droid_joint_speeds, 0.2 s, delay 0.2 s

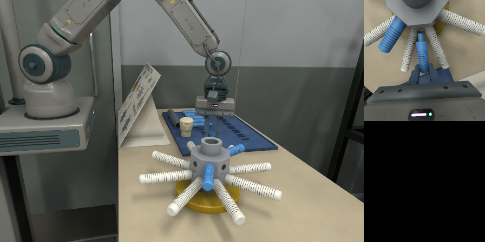R joints 19 40 -5 100 3 41 88, 546 -206 103, -1 -1 -100, -92 39 0, 22. Torso joints 608. Base. Camera 275 -850 391, 25 91 -33, 97 -25 4

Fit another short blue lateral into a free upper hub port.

[0.04, -0.01, 0.00, 0.01, -0.01, -0.01, 0.02, 1.00, 0.000, 0.000, 0.000, 0.00]
